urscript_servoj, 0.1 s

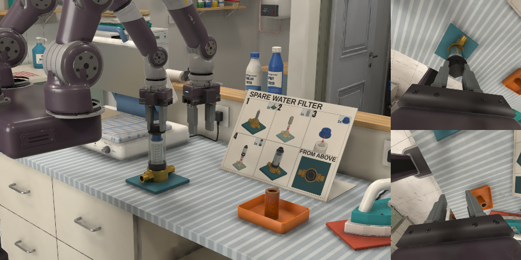R joints -1 17 41 87 0 35 96, 446 -179 247, 0 1 -100, 100 -8 0, 46. L joints -16 37 28 82 0 32 -136, 475 68 193, 0 0 -100, 47 -88 0, 33. Torso joints 923. Base. Camera -488 -1241 641, 63 73 -27, 76 -65 0
servoj([-0.0240, 0.2899, 0.7238, 1.5133, 0.0080, 0.6104, 1.6678]) # right
rq_move(130) # right
servoj([-0.2842, 0.6461, 0.4958, 1.4312, -0.0031, 0.5649, -2.3690]) # left
rq_move(166) # left
set_torso([0.923])
set_base([0.000, 0.000, 0.0000])

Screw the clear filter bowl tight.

servoj([-0.2848, 0.6454, 0.4957, 1.4322, -0.0056, 0.5668, -2.4278]) # left
rq_move(255) # left
